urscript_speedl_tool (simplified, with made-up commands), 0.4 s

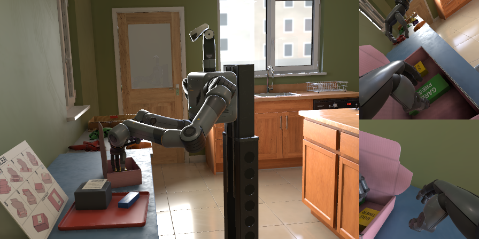R -352 421 1842, -24 86 -46, -93 -34 -16, 52, tips 17 12 124, 27 81 125, 6 81 125, -16 81 121. L -298 496 1605, 1 100 0, 31 0 -95, 46, tips 18 -13 124, 26 -76 125, 6 -75 125, -15 -75 121. Base. Camera 1351, -1 16 99, 100 4 0

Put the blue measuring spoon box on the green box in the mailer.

right: speedl(in_tool([0.000, 0.000, 0.000, 0.00, 0.00, 0.00]), a=5)
right: rq_move(118)
right: set_thumb([0.000, 0.000, 0.000])
right: set_index([0.000, 0.000, 0.000])
right: set_middle([0.000, 0.000, 0.000])
right: set_ring([0.000, 0.000, 0.000])
left: speedl(in_tool([0.008, 0.078, -0.141, 0.01, 0.00, -0.27]), a=5)
left: rq_move(50)
left: set_thumb([-0.003, 0.028, 0.000])
left: set_index([0.002, -0.035, 0.000])
left: set_middle([0.000, -0.037, 0.000])
left: set_ring([-0.003, -0.037, 0.000])
set_base([0.000, 0.000, 0.000])
